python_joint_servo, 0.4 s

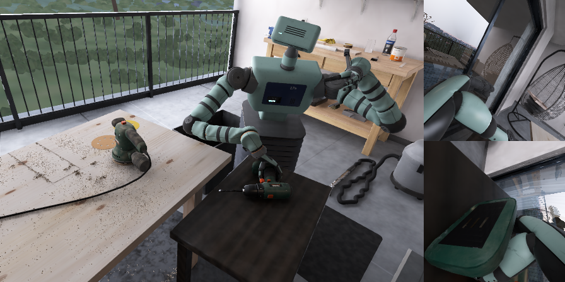R joints 46 48 -42 120 71 -67 -19, 481 -74 715, 45 2 -89, -6 100 -1, 51, tips 13 7 104, 18 70 105, 4 72 105. L joints 75 53 -10 138 74 -94 150, 494 71 1157, 34 -91 -22, -94 -32 -13, 81, tips 13 10 103, 18 -89 104, 3 -89 105. Torso joints 124. Camera 1412 -335 1434, -86 1 -51, -3 100 7
right.servo_j([0.797, 0.833, -0.740, 2.103, 1.237, -1.167, -0.339])
right.gripper.move(0.051)
right.move_thumb(0.013, 0.007, 0.104)
right.move_index(0.018, 0.070, 0.105)
right.move_middle(0.004, 0.072, 0.105)
left.servo_j([1.310, 0.931, -0.173, 2.412, 1.289, -1.636, 2.627])
left.gripper.move(0.081)
left.move_thumb(0.013, 0.010, 0.103)
left.move_index(0.018, -0.089, 0.104)
left.move_middle(0.003, -0.089, 0.105)
torso.move(0.124)

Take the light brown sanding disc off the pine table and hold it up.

right.servo_j([0.804, 0.840, -0.737, 2.113, 1.246, -1.175, -0.328])
right.gripper.move(0.057)
right.move_thumb(0.013, 0.005, 0.104)
right.move_index(0.018, 0.074, 0.105)
right.move_middle(0.004, 0.075, 0.105)
